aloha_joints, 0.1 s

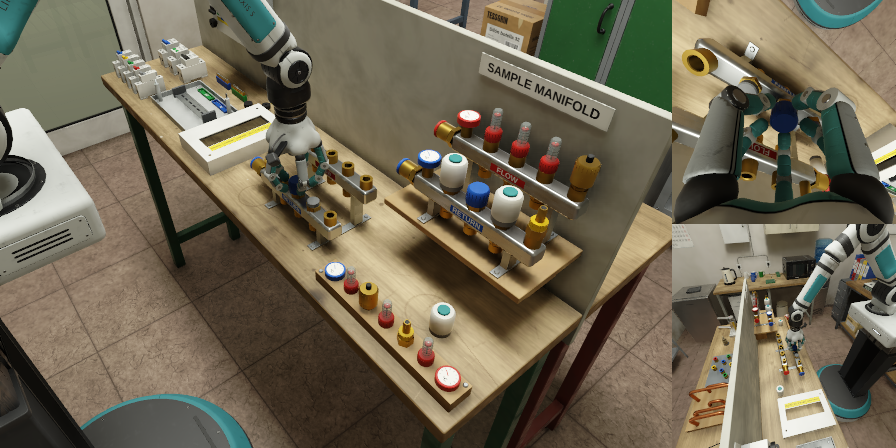R joints 3 36 112 0 31 -73, 546 -22 112, 0 0 -100, 33 94 0, 43, tips 0 -30 146, 28 -9 146, 17 23 146, -17 24 147, -28 -9 147. Torso joints 842. Base. Camera 93 -744 768, 45 59 -68, 78 -62 -2
[0.046, 0.637, 1.956, -0.002, 0.549, -1.276, 0.27, 0.000, -0.030, 0.146, 0.028, -0.009, 0.146, 0.017, 0.023, 0.146, -0.017, 0.024, 0.147, -0.028, -0.009, 0.147, 0.842, 0.000, 0.000, 0.000]

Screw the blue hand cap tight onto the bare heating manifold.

[0.046, 0.637, 1.957, -0.003, 0.549, -1.270, 0.25, 0.000, -0.027, 0.146, 0.025, -0.008, 0.146, 0.015, 0.021, 0.146, -0.015, 0.020, 0.147, -0.024, -0.008, 0.147, 0.842, 0.000, 0.000, 0.000]
